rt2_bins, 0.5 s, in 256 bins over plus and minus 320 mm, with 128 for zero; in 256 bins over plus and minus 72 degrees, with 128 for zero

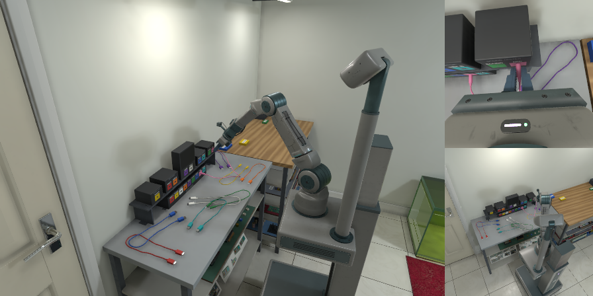R 656 -300 131, 61 -3 -79, -6 -100 -1, 10. Base. Camera 65 1116 848, 33 -85 -42, -93 -36 0

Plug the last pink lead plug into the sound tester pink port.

0 125 128 130 128 127 128 207 128 128 128
